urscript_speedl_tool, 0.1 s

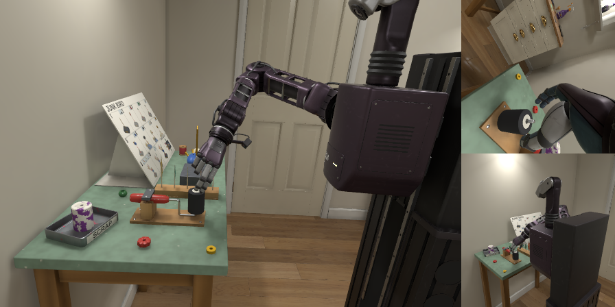R -55 288 646, -45 89 -1, 1 0 -100, 58, tips 13 4 104, 20 75 105, 6 75 106, -8 34 55, -18 32 50. Base. Camera 400, 2 30 95, 100 -7 0

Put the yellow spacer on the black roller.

speedl(in_tool([-0.007, 0.003, -0.048, 0.00, 0.00, 0.00]), a=5)
rq_move(72)
set_thumb([0.000, 0.000, 0.000])
set_index([0.000, 0.000, 0.000])
set_middle([0.000, 0.000, 0.000])
set_ring([0.000, 0.000, 0.000])
set_little([0.000, 0.000, 0.000])
set_base([0.000, 0.000, 0.00])
